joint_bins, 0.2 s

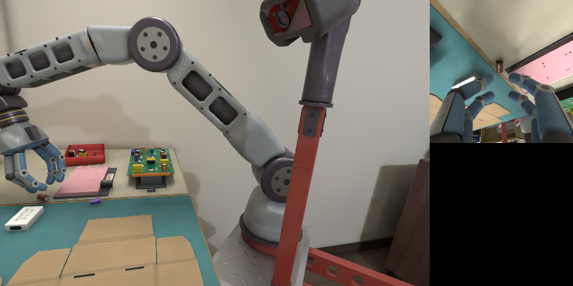R joints -31 43 69 4 91 110, 817 312 855, -36 -14 -92, 19 -98 8, 26, tips 18 -21 147, 18 21 146, -18 20 146, -18 -21 147. Torso joints 226. Base. Camera 224 591 1129, 43 -87 -26, -89 -46 8

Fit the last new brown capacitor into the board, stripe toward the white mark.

132 129 132 137 120 124 52 128 128 128 128 128 128 128 128 128 128 128 128 128 128 128 128
